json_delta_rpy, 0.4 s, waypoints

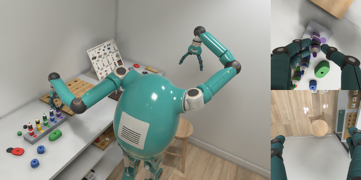R 361 -89 1233, 0 0 -100, 0 100 0, 126, tips 0 -75 146, 12 74 147, -12 74 147. L -223 592 896, 0 -1 -100, 45 -89 1, 19, tips 0 19 145, 12 -17 147, -12 -18 146. Base. Camera -1047 -434 1896, 74 39 -55, 52 -85 9

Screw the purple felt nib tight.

{"left": {"position": {"x": 1.3, "y": 1.2, "z": 3.9}, "rotation": {"roll": -0.1, "pitch": 0.2, "yaw": 52.8}, "grip": 0.20, "thumb": {"thumb_x": 0.0, "thumb_y": 3.3, "thumb_z": -0.6}, "index": {"index_x": 0.0, "index_y": -4.1, "index_z": -0.4}, "middle": {"middle_x": 0.0, "middle_y": -1.9, "middle_z": -0.5}}, "base": {"forward": 0.1, "left": 0.0, "turn_left": 0.0}}
